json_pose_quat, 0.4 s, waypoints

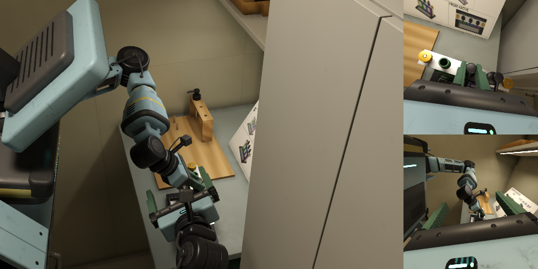R 367 -92 410, -8 99 -7, 94 10 34, 110. L 461 161 164, 68 10 -73, 15 -99 0, 21. Base. Camera 282 -795 1081, 15 78 -60, 98 -17 2
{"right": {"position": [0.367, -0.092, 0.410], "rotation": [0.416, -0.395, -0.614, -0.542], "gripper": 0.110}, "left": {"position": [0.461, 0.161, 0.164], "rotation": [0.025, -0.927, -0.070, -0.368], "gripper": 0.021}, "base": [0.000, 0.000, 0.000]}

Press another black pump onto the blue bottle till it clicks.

{"right": {"position": [0.370, -0.091, 0.410], "rotation": [0.416, -0.396, -0.614, -0.541]}, "left": {"position": [0.460, 0.162, 0.162], "rotation": [0.026, -0.935, -0.069, -0.347], "gripper": 0.000}}
